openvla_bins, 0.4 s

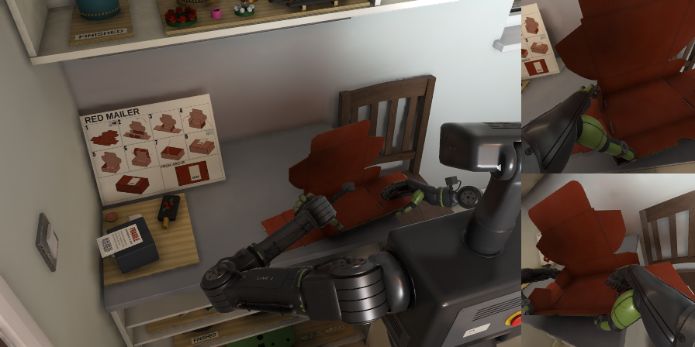R 402 91 1322, -82 53 22, -27 -69 67, 61, tips 14 9 124, 21 84 125, 4 84 126, -12 85 122, -28 86 109. L 191 136 1274, 43 55 72, 47 54 -70, 96, tips 32 10 123, 24 -135 103, 4 -131 108, -13 -131 105, -30 -124 85. Base. Camera 1794, -3 -75 -66

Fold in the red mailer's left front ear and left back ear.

123 120 138 128 128 128 156 128 128 128 128 128 128 128 128 128 128 128 128 128 128 128 128 128 128 128 128 128 255 133 130 127 128 128 128 128 128 128 128 128 128 128 128 128 128 128 128
